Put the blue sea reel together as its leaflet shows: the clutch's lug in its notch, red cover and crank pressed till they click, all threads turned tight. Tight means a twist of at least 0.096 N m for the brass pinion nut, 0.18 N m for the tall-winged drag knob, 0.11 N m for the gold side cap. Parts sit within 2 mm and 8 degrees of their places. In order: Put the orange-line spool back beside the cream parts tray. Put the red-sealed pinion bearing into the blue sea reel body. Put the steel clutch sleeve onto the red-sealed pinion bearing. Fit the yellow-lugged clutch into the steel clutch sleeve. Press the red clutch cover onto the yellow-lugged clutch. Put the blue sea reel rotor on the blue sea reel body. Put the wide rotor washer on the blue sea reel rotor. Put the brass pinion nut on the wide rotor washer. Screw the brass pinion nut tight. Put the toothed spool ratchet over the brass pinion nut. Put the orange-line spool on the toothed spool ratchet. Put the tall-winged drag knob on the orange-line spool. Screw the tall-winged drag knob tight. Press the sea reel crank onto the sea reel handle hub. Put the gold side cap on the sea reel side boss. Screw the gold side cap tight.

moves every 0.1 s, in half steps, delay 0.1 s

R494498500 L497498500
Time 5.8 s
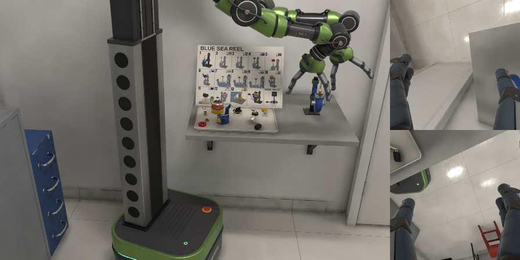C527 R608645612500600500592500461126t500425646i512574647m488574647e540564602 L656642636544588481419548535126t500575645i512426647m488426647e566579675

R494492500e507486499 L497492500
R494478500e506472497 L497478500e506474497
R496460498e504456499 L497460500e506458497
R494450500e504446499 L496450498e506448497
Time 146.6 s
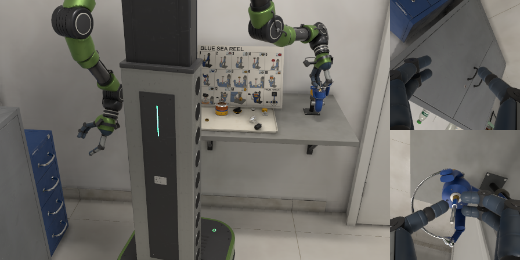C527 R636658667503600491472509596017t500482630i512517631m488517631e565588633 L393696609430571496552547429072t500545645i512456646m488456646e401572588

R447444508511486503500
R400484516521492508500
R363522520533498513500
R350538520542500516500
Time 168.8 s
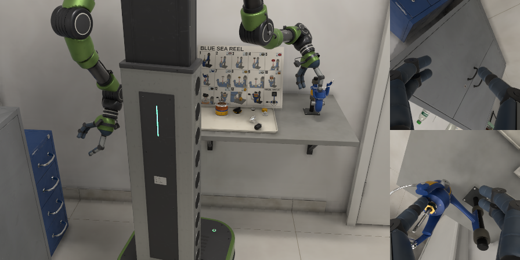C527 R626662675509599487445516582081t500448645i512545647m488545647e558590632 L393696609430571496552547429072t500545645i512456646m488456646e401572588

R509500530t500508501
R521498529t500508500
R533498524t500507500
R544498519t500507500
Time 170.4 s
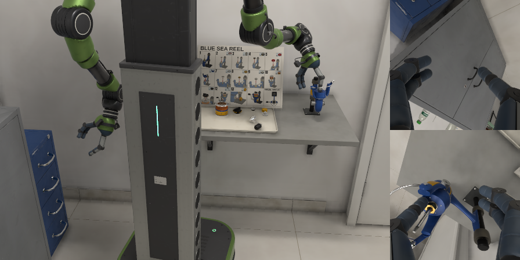C527 R626662675509599487445516582080t500448645i512545647m488545647e558590632 L393696609430571496552547429072t500545645i512456646m488456646e401572588

R510500532t500508501
R521498529t500508501
R523498525t500507500
Rt500506500
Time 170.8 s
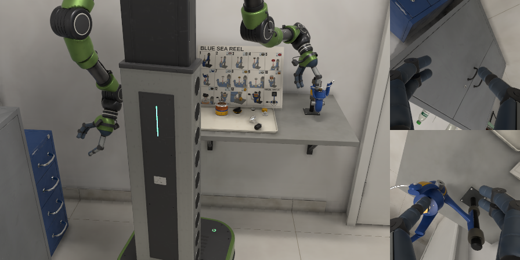C527 R626661678509599487447516583071t500458646i512545647m488545647e560588636 L392696609430572496553547429072t500545645i512456646m488456646e401572588

hold
Rt500497500
hold
R497498497t500496500
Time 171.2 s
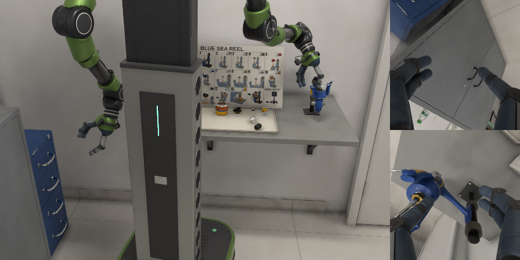C527 R629662680509599487445516582071t500457646i512545647m488545647e561588637 L393696609430571496552547429072t500545645i512456646m488456646e401572588

Rt500496500
Rt500495500
hold
Rt500495500
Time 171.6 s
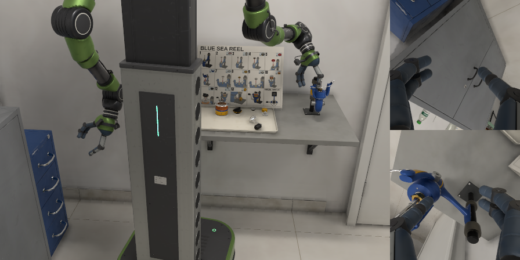C527 R628662680509599487445516582072t500456646i512545647m488545647e561588637 L393696609430571496553547429072t500545645i512456646m488456646e401572588

R503500497t500494499
R507500496
R512498495t500493499
R514498492
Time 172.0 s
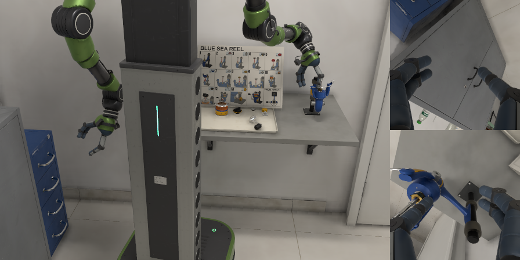C527 R629662680509599487445515582072t500456645i512545647m488545647e561588637 L393696609430571496553547429072t500545645i512456646m488456646e401572588

R515500489
R513500485t500492500
R511500482t500491500
R509500481t500491500
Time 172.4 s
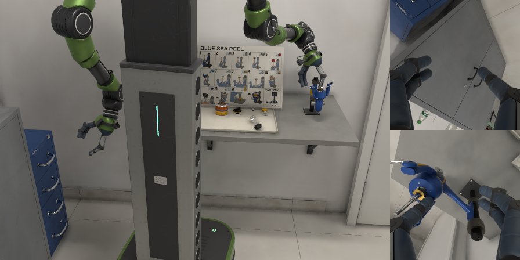C527 R632662680509599487444515582073t500455645i512545647m488545647e562588637 L393696609430571496552547429072t500545645i512456646m488456646e401572588

R504500478t500491500
R499500479
R497500479
R495500480t500499500
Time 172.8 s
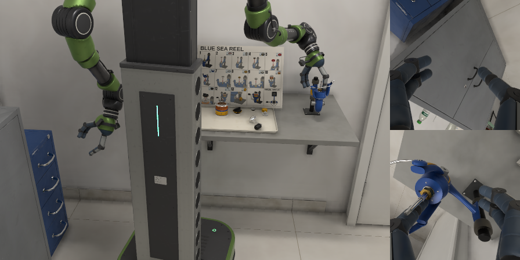C527 R633662677509599487444515582081t500447645i512545647m488545647e562588636 L393696609430571496552547429072t500545645i512456646m488456646e401572588

R492498483t500502500
R491498487t500504500
R488498490t500506500
R488500490t500506501
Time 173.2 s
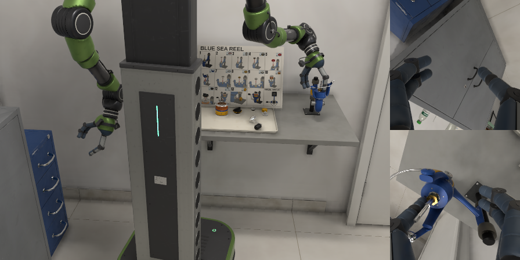C527 R631662674509599487445516582080t500449645i512545647m488545647e560589634 L393696609430571496552547429072t500545645i512456646m488456646e401572588

R486500494t500506501
R485500498t500507501
R483500502t500507500
R483500505t500507500
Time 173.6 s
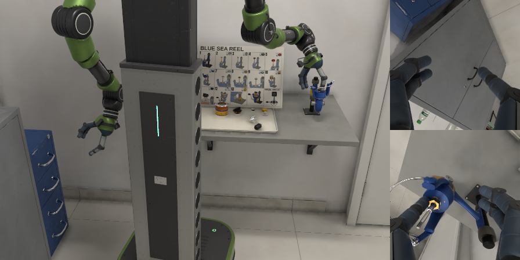C527 R629662673509599487445516582078t500450646i512545647m488545647e559590632 L393696609430571496552547429072t500545645i512456646m488456646e401572588

R486500508t500508500
R487498512t500508500
R489498515t500509500
R492498518
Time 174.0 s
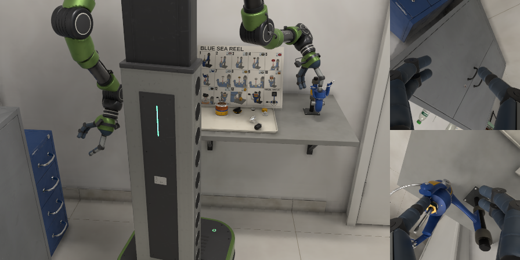C527 R627662674509599487445516582076t500453646i512545647m488545647e558590632 L393696609430571496552547429072t500545645i512456646m488456646e401572588

R496498520
R502498520t500505499
R505500520
R508500517t500499500
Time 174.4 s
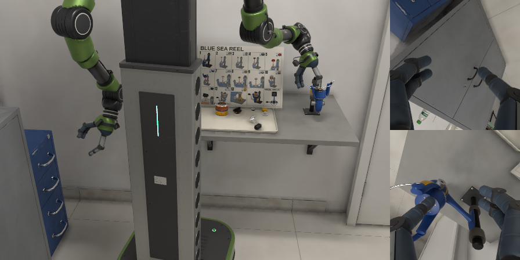C527 R626662677509599487445516582068t500461645i512545647m488545647e558590634 L393696609430572496553547429072t500545645i512456646m488456646e401572588

R509500513t500497500
R512498510t500496500
R514498509t500495500
R517500506t500494500
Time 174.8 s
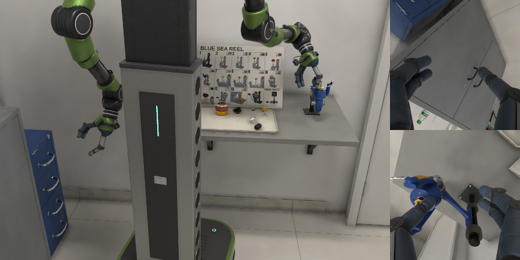C527 R628661679509599487445516582069t500459645i512545647m488545647e560589636 L393696609430572496553547429072t500545645i512456646m488456646e401572588

R517500501t500494500
R517500498t500494500
R516500494
R515500489t500493500
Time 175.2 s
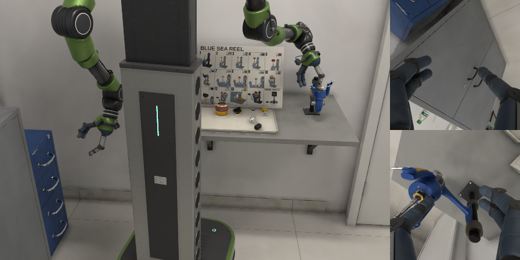C527 R630662680509599487445516582070t500458645i512545647m488545647e562588637 L393696609430571496553547429072t500545645i512456646m488456646e401572588

R513500485t500492500
R511500482t500491500
R509502481t500489500
R505502476t500488500
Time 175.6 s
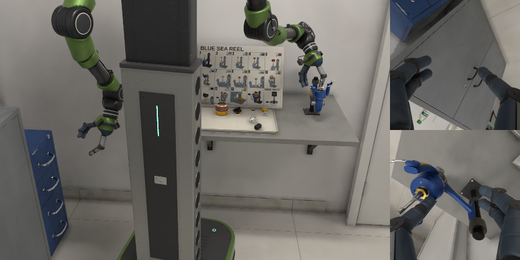C527 R632661679509599487444516582070t500459645i512545647m488545647e562588637 L393696609430571496553547429072t500545645i512456646m488456646e401572588

R501502475t500487500
R497502473t500486500
R494502470t500484500
R490504468t500482499
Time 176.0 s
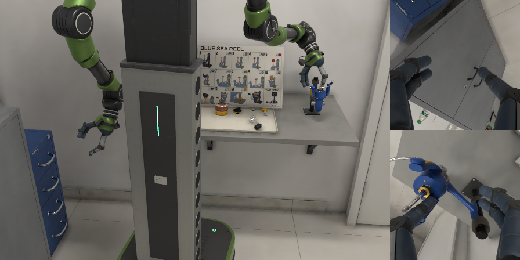C527 R633661678510599488443515581067t500461646i512545647m488545647e562588636 L393696609430571496553547429072t500545645i512456646m488456646e401572588

R499498496500500500500t500480499
Rt500477498
Rt500477498
Rt500494499
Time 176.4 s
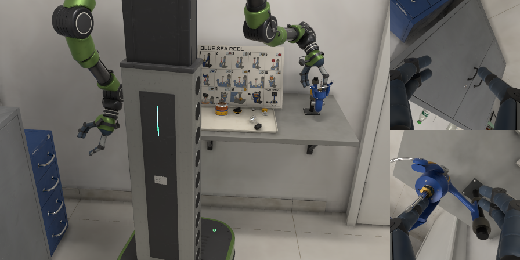C527 R633661677510599488443515581086t500442644i512545647m488545647e562588635 L393696609430571496552547429072t500545645i512456646m488456646e401572588

Rt500509501
Rt500513501
hold
hold
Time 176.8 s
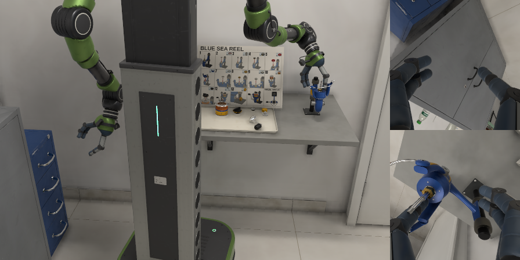C527 R633661678510599488443515581077t500451645i512545647m488545647e562588636 L393696609430571496552547429072t500545645i512456646m488456646e401572588

R506494497t500505499i500495495m500495495
R513488493t500512488i500488486m500488486
R515484489500502500500t500514485i500488485m500488485
R512484484t500512487i500489489m500489489
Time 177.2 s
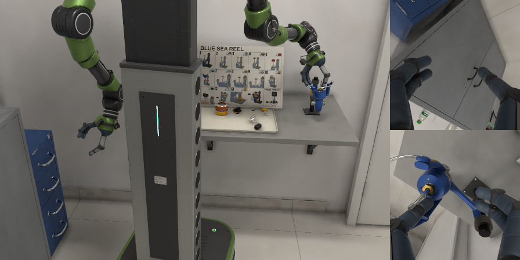C527 R635660677510599488444515581053t500463636i512534635m488534635e563588636 L393696609430571496552547429072t500545645i512456646m488456646e401572588

R505490479t500511493i500490495m500490495
R502498476500502500500t500511498i500490499m500490499
R502502476499504499500t500511500i500488500m500488500
R501504477t500503498i500498499m500498499
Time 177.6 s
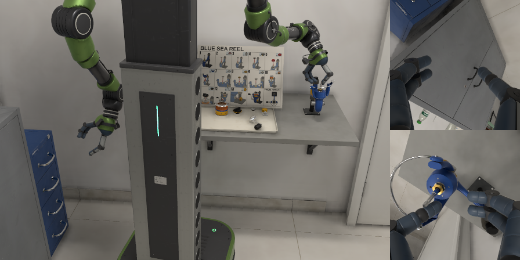C527 R636659674510599488445515582029t500476630i512522631m488522631e562589634 L393696609430571496552547429072t500545645i512456646m488456646e401572588

R498508477499504499500t500510495i500492497m500492497
R495508477t500502499i500498499m500499499
R494508479499504501500t500509497i500492498m500492498
R490506480t500514492i500489495m500489495
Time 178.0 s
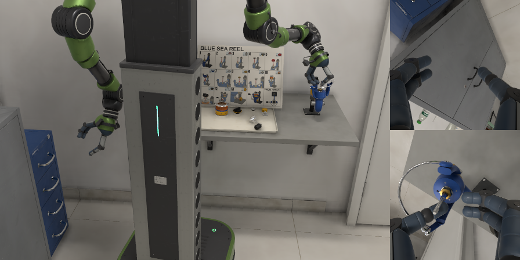C527 R636660671510599487446516583017t500483627i512517629m488517629e561589633 L393696609430571496552547429072t500545645i512456646m488456646e401572588

R490504480499504501500t500516490i500487494m500486494
R489502483t500511495i500491497m500491497
R486500485497504500500t500491507i500508505m500508505
R485498489t500486510
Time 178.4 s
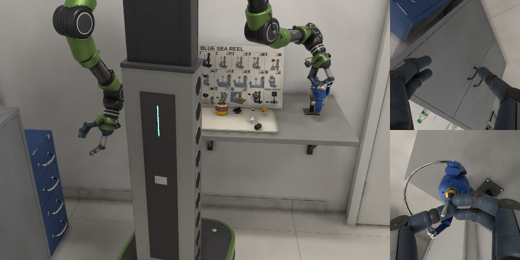C527 R637660669509599487447516583000t500493623i512507626m488507626e562589632 L394696609430571496552547429072t500545645i512456646m488456646e401572588

R485500489497504500500t500483510
R488504487t500486508
R498502491501504499500
R504502496501504499500t500502499
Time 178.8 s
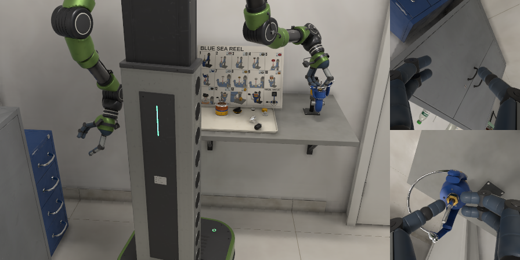C527 R635660667509598485449517584023t500476633i512516630m488516630e561589632 L393696609430572496553547429072t500545645i512456646m488456646e401572588

R504504499500504500500t500506496
R504506499499504499500t500506496
R501508499t500504498
R500510497
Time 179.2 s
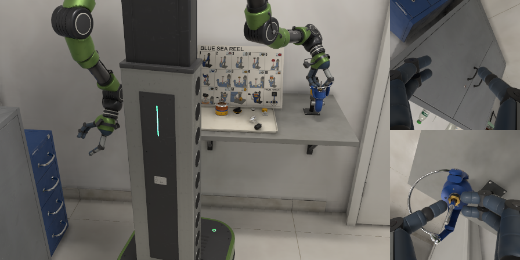C527 R636662667509598484451518585017t500482630i512516630m488516630e562589632 L393696609430571496552547429072t500545645i512456646m488456646e401572588

R497508497500500500500
hold
hold
hold
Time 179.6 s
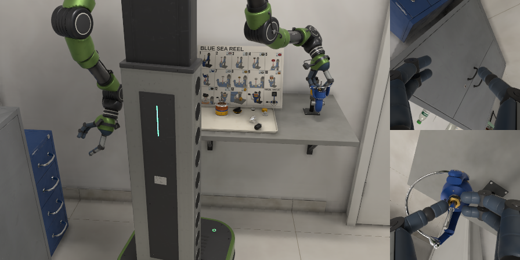C527 R636663667509598485451518585017t500482630i512516630m488516630e562589633 L393696609430571496552547429072t500545645i512456646m488456646e401572588

hold
Rt500505500i500495501m500495501
hold
Rt500505500i500495500m500495500
Rt500500499i500494500m500494500
Rt500499499i500494499m500494499
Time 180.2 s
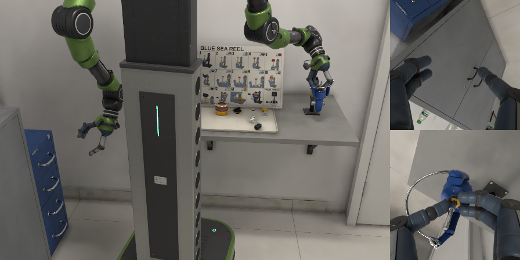C527 R636662667509598485451518585008t500486630i512512631m488512631e562589633 L393696609430571496552547429072t500545645i512456646m488456646e401572588

Ri500500499
Rt500506498i500498498m500498498
Rt500514492i500493495m500493495
Rt500516490i500490494m500491493
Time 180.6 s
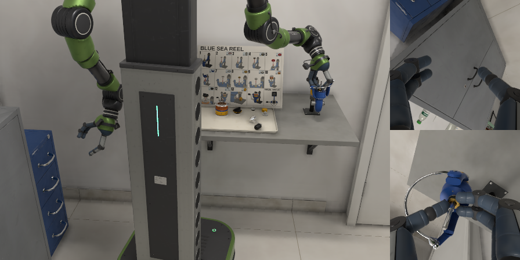C527 R636663667509598484451518585007t500486629i512510631m488509631e562589633 L393696609430571496552547429072t500545645i512456646m488456646e401572588

Rt500514491m500490493
Ri500489494m500489493
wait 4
R500498503
hold
hold
R500498503500514500500t500516489i500487492m500486491
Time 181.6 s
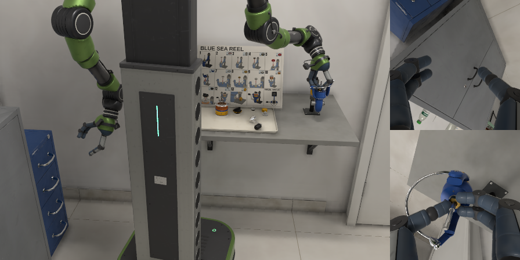C527 R636663667509598485451518585005t500487629i512510630m488510631e562589633 L393696609430571496552547429072t500545645i512456646m488456646e401572588

R500498503500528500500t500517488i500486492m500485490
R500498503500540500500t500518487i500486491m500484489
R501498501499544499500
R500498503499546499500
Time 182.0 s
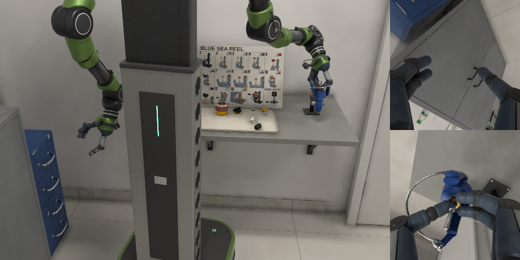C527 R636663667506598484464517592005t500487629i512510630m488510631e566587636 L393696609430571496552547429072t500545645i512456646m488456646e401572588

R500498503499544499500
R500498503500536500500
R500498503500524500500
R501498501500514500500
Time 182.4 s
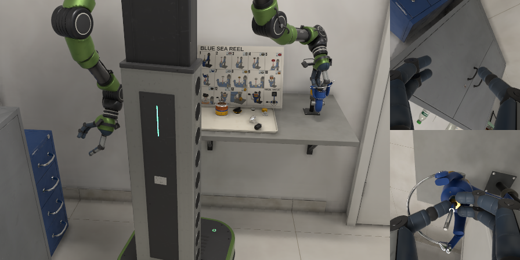C527 R636663667503598483486518597005t500487629i512509631m488510631e571584639 L393696609430571496552547429072t500545645i512456646m488456646e401572588

hold
hold
hold
R500498503500512500500
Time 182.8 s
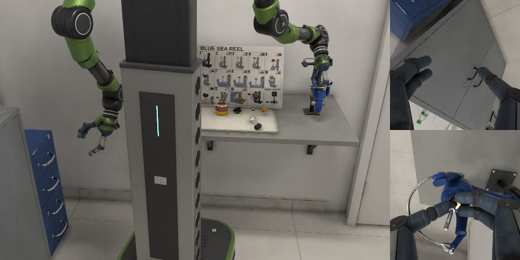C527 R636663667502598483489518598005t500487629i512509631m488511631e572584639 L393696609430571496552547429072t500545645i512456646m488456646e401572588

R500498503500520500500
R500500503500522500500
R501500501499518499500
Ri500490493m500482488
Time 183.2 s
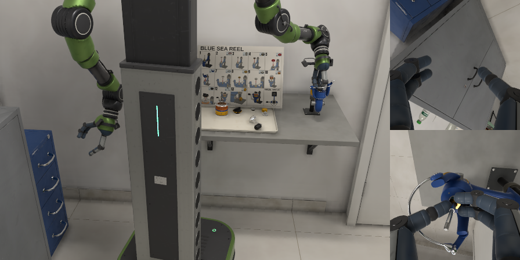C527 R636662667500598483498517598004t500487629i512506629m488511631e574582641 L393696609430571496552547429072t500545645i512456646m488456646e401572588

hold
R501500501499504501500
Ri500492495
hold
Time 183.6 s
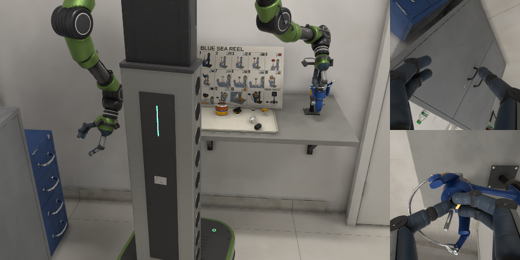C527 R636663667500598482501518598004t500487629i512505629m488511631e575582641 L393696609430571496552547429072t500545645i512456646m488456646e401572588

hold
R500500500500500500500
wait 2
Ri500493496m500481487
Rt500516489i500494496m500484489
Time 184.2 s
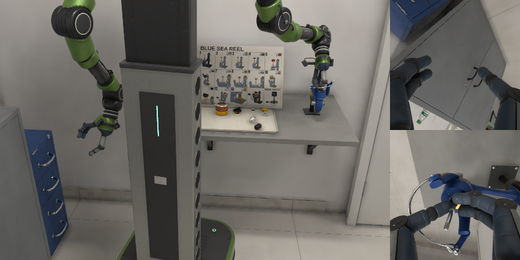C527 R636663667499598482501518598005t500486629i512505629m488511631e575582641 L393696609430571496552547429072t500545645i512456646m488456646e401572588

Rt500507496i500497499m500493496
Rt500499500i500501500m500500501
Rt500498500i500502500m500502500
Rt500496500i500504500m500503500
Rt500496500i500505500m500505500
hold
Rt500500499i500504501
Rt500501500m500501500
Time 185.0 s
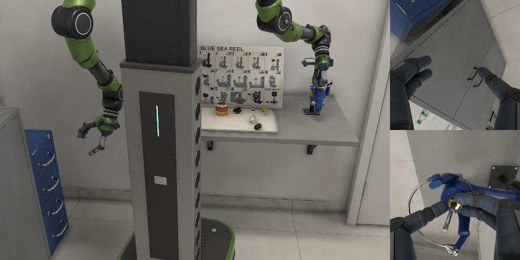C527 R636663667499598482501518598013t500482629i512509628m488516631e575582641 L393696609430571496552547429072t500545645i512456646m488456646e401572588

Ri500504501
Ri500505501
hold
Ri500503501
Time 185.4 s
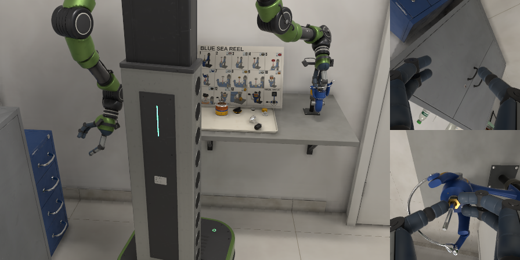C527 R636663667499598482502518598015t500483629i512514630m488516631e575582641 L393696609430571496552547429072t500545645i512456646m488456646e401572588

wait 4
R497498497
hold
hold
hold
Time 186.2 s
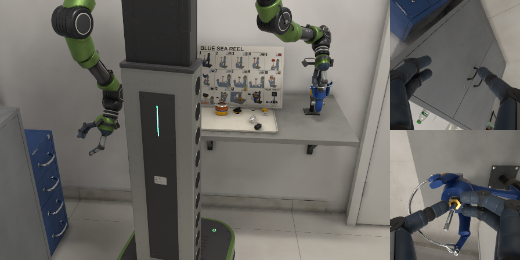C527 R636663667499598482502518598015t500483629i512515630m488516631e575582641 L393696609430571496552547429072t500545645i512456646m488456646e401572588

R500486500500492500500t500497500i500503500m500502499
R499472501500480500500t500489500i500511500m500511499
R499454501501464499500t500481505i500519505m500519504
R493440501500452500500t500476516i500525516m500525516
R479426506501442501500t500476515i500526515m500526515
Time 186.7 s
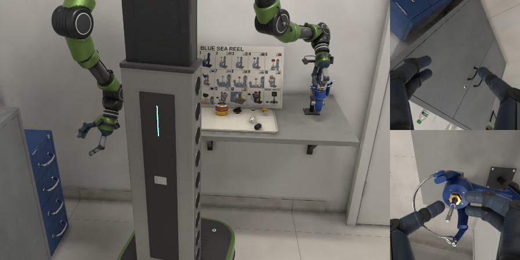C527 R636658667502598482489518598042t500470632i512529634m488529633e569585637 L393696609430571496552547429072t500545645i512456646m488456646e401572588

R456424514503436506500i500518509m500518509
R420452525504432513500t500489503i500510502m500510502
R389490536503428519500t500494501
R374522543502426523500
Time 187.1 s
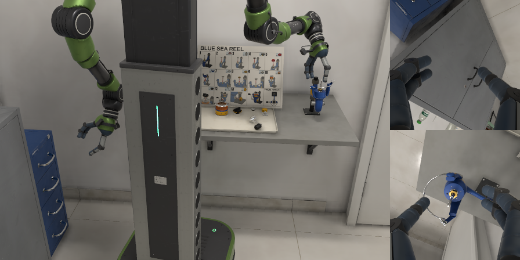C527 R628648670503599485454515587086t500448645i512551646m488551646e557591630 L393696609430571496552547429072t500545645i512456646m488456646e401572588

R372540544502422526500
R379546543500422527500
R385548540496420528500
R389548539492420527500
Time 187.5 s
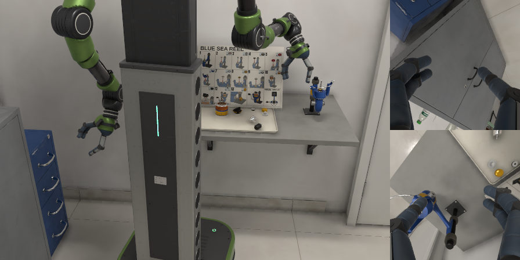C527 R606654677496599485419505558089t500446646i512552646m488553646e547593623 L393696609430571496552547429072t500545645i512456646m488456646e401572588

R391550541490420525500
R392550542488420525500m500500501
R391554541485420522500
R389558542484420521500
